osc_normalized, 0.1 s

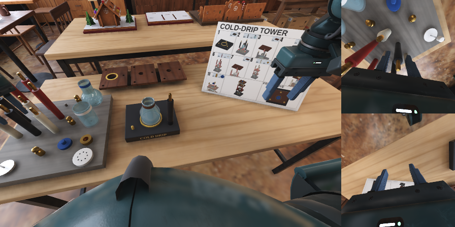R 328 -359 923, -1 0 -100, 20 98 -1, 58. L 461 403 855, 0 1 -100, -65 76 0, 42. Base. Head -11 49. Camera 106 -15 1173, 64 -12 -76, -19 -98 0

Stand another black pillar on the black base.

[0.000, 0.000, 0.000, 0.000, 0.000, 0.000, -0.06, 0.000, -0.001, -0.004, 0.000, 0.000, 0.000, 0.69, 0.000, 0.000, 0.000, 0.000, 0.000]
